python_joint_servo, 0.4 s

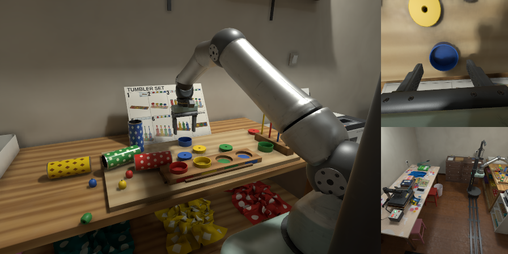R joints -12 50 -17 68 14 64 -5, 690 33 88, 0 0 -100, 0 100 0, 81. Torso joints 468. Base. Camera -148 396 419, 86 -40 -33, -42 -91 1
arm.servo_j([-0.209, 0.874, -0.289, 1.179, 0.242, 1.119, -0.085])
arm.gripper.move(0.081)
torso.move(0.468)
base.move(0.000, 0.000, 0.000)

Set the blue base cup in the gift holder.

arm.servo_j([-0.203, 0.919, -0.275, 1.214, 0.250, 1.039, -0.093])
